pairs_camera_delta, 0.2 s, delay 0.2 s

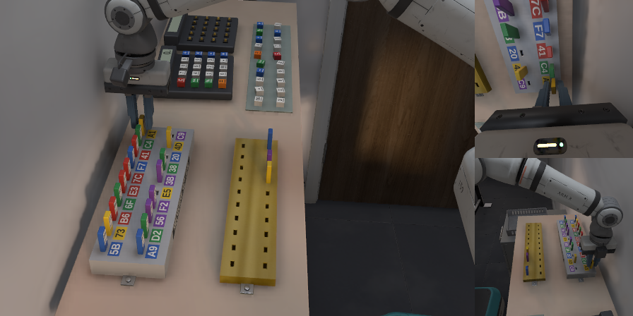R -180 -69 1068, -3 79 62, -100 -6 4, 16. Camera 636, 3 -79 -62

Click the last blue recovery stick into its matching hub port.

position x=+2 y=-17 z=-14 rotation rx=+0.0 ry=-0.1 rz=+0.1 grip=+7
